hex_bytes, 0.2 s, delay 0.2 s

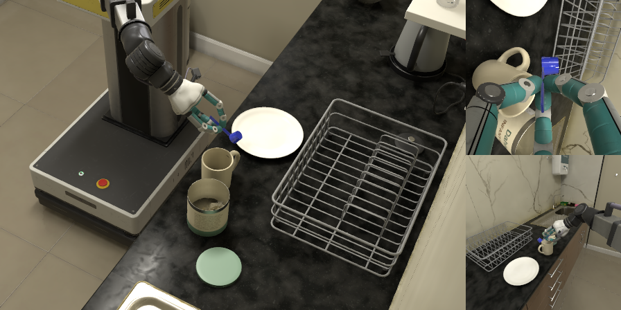R 38 1185 1189, 73 66 -19, 42 -65 -63, 0, tips 0 -9 146, 8 3 146, -6 3 145. Camera 1344, 5 73 68, 100 -6 0

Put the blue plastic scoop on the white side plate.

8CD81A850826730464FFF800800800800800800800800800
